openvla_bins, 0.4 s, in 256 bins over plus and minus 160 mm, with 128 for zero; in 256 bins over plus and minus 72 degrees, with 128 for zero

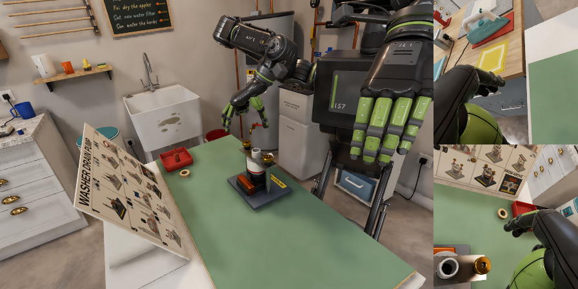R 88 -55 667, 14 87 48, -99 7 14, 96, tips 15 -9 123, 24 103 125, 6 104 125, -10 40 62, -22 39 57. L 243 -14 355, 12 86 49, 64 -45 62, 96, tips 15 12 123, 21 -106 124, 4 -106 125, -13 -107 122, -28 -104 102. Base. Camera 496, -12 -86 -49

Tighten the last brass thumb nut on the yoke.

129 80 136 117 57 90 255 128 128 128 128 130 128 128 128 128 128 128 130 128 127 129 128 128 128 128 128 128 255 128 128 128 128 128 128 128 128 128 128 128 128 128 128 128 128 128 128
